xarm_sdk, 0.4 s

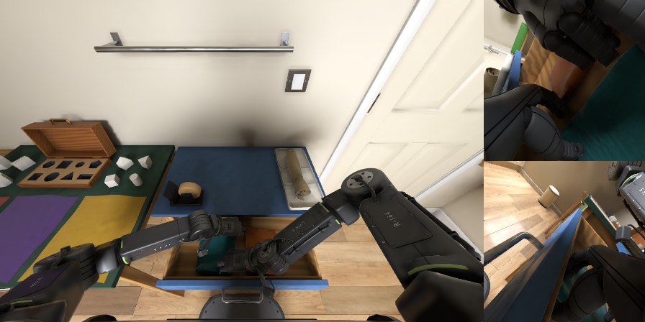R 254 35 723, 8 14 -99, 0 99 14, 45, tips 13 11 105, 20 68 106, 5 68 105, -8 34 54, -18 33 49. L 378 34 720, 31 0 -95, -1 100 0, 45, tips 12 -10 105, 19 -67 105, 5 -68 106, -8 -34 54, -18 -33 50. Base. Head 0 46. Camera 133 0 1384, 69 0 -72, 0 -100 0
right.set_servo_cartesian([253.7, 35.0, 722.8, 171.9, 4.6, 179.1])
right.set_gripper_position(473)
right.move_thumb(12.5, 10.6, 104.7)
right.move_index(19.8, 67.9, 105.5)
right.move_middle(5.2, 68.0, 105.1)
right.move_ring(-8.0, 33.8, 54.0)
right.move_little(-18.2, 33.3, 48.7)
left.set_servo_cartesian([377.8, 33.6, 720.1, -179.9, 17.9, -179.5])
left.set_gripper_position(474)
left.move_thumb(12.1, -10.3, 104.7)
left.move_index(19.4, -67.5, 105.5)
left.move_middle(5.1, -68.1, 105.5)
left.move_ring(-8.3, -34.2, 54.4)
left.move_little(-18.1, -32.5, 49.9)
base.move(0.0, 0.0, 0.0)
head.move(0.0, 46.0)

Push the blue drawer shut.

right.set_servo_cartesian([253.5, 32.1, 722.7, 171.9, 4.6, 179.1])
right.set_gripper_position(475)
right.move_thumb(12.6, 10.5, 104.7)
right.move_index(19.8, 67.8, 105.5)
right.move_middle(5.3, 68.5, 104.9)
right.move_ring(-8.0, 33.6, 55.3)
right.move_little(-17.3, 32.3, 50.2)
left.set_servo_cartesian([378.4, 32.5, 720.0, -179.8, 17.9, -179.4])
left.move_thumb(12.1, -10.5, 104.7)
left.move_index(19.4, -67.4, 105.5)
left.move_middle(5.0, -68.0, 105.5)
left.move_ring(-8.3, -34.2, 55.3)
left.move_little(-17.9, -32.6, 50.0)
base.move(-0.2, 0.0, 0.0)
